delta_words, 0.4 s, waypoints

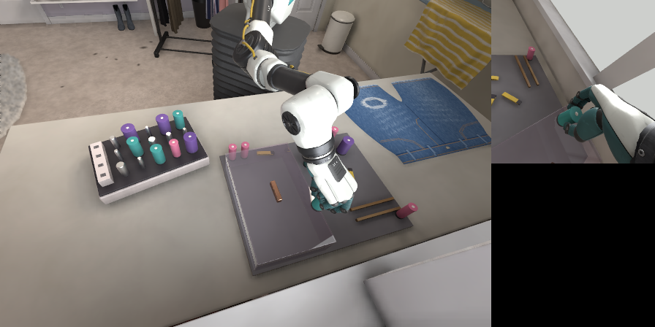R 211 451 231, 0 100 0, 75 0 -66, 24, tips 16 27 124, 24 66 125, 6 65 125, -10 43 56, -22 42 51. Base. Camera 621, 6 82 57, 100 -8 0

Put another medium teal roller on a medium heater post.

R right 0 close 16t501513497i499495499m500493497r500500500l500500500 B478517368
